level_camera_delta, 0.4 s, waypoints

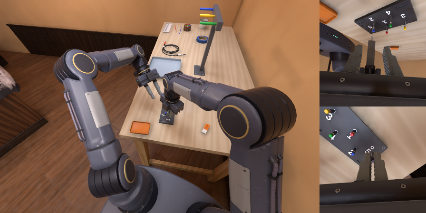R 55 563 391, 0 100 0, 65 0 -76, 5. L -17 507 476, 46 71 -53, 76 0 65, 36. Camera 627, 0 79 62, 100 0 0

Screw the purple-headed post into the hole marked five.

R500504500500500500495 L500500500501501500500
